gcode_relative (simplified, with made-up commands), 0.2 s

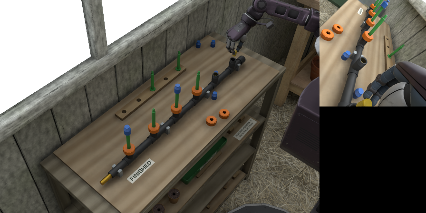R 492 -248 1014, 0 0 -100, 32 95 0, 10, tips 13 26 105, 20 49 105, 5 48 106, -8 34 53, -17 33 48. Base. Camera -67 816 1960, 45 -50 -74, -74 -67 1

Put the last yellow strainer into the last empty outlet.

G91 G1 X0.7 Y-0.2 Z-5.0 A0.0 B0.0 C0.0 S6.1
M100 (ring) 0.1 0.1 1.0
